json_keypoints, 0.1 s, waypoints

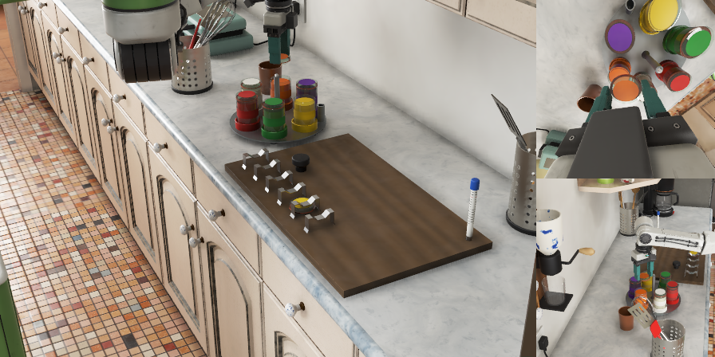R 797 389 1067, -1 -1 -100, -74 -68 1, 54. Base. Camera -71 -1427 1824, 36 79 -49, 90 -43 -3
{"arm": {"points": [797.3, 389.6, 1186.7, 824.0, 414.1, 1066.4, 769.3, 363.7, 1067.0]}, "base": [0.0, 0.0, 0.000]}

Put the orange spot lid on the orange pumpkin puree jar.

{"arm": {"points": [804.7, 396.8, 1167.1, 828.4, 418.6, 1047.1, 780.6, 375.3, 1047.1]}, "base": [0.1, 0.1, 0.000]}
